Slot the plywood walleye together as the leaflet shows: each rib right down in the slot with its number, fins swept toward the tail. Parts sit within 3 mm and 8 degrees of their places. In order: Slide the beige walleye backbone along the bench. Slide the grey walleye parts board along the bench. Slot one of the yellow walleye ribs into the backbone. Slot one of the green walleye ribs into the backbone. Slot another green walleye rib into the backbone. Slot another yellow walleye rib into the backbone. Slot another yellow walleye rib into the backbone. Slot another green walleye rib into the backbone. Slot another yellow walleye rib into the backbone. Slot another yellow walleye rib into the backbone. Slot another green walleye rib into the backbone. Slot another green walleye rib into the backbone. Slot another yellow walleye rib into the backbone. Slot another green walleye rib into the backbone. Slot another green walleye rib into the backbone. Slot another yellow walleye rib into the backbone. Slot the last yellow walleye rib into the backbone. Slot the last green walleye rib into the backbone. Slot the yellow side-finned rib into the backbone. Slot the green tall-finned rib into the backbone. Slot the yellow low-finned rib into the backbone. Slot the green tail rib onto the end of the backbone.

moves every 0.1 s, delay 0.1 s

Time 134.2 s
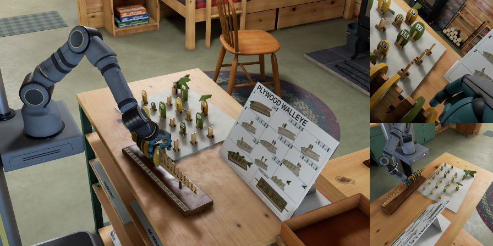C532 R478739588493599510583500556040t512503605i513575605m505537563e417652617

R493467534500481501500t501500500i500500499m500500499e484486513
R491480544500477501500t500499500i500502500e487489514
R489491549500474501500e490492513
R489498550501473500500i500502500
R489500549501473500500
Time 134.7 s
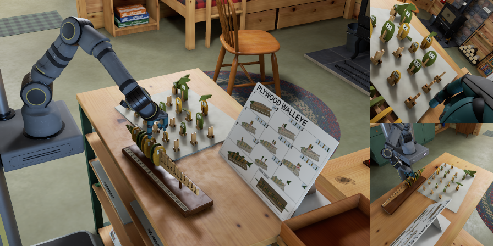C532 R475729602490599508565500576038t513505605i513574605m505537562e411647622

R490502548501473500500
R490502546500473500500
R490501546500473500500
R490501545500473500500
R490501545500473501500
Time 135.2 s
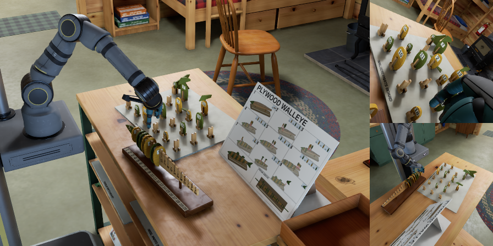C532 R470730622488599503529500596038t512504605i513574605m505537562e410646626

R490502544500474501500
R490502544500474501500
R490502545501474500500e502505517
R490502545501473500500
R490502547501473500500
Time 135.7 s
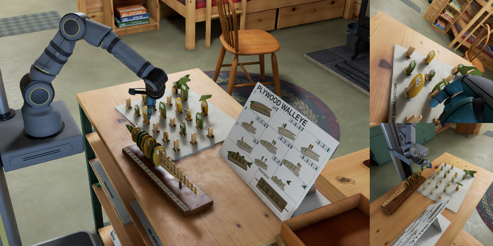C532 R466730638487599499497500600038t512504605i513574605m505537562e410648632

R489502547500473500500
R489504548500474500500
R489507547500475500500
R490512543500477500500
R492517536500479500500
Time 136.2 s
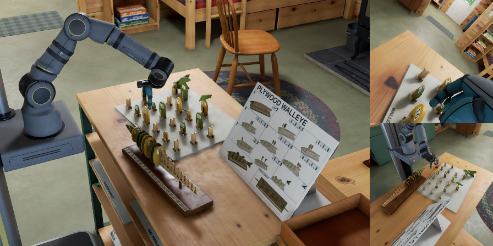C532 R462732657488599495462500592038t512504605i513574605m505537562e411651639

R494521526500483500500
R497521516501487500500
R498515507
hold
R500503500500499500500
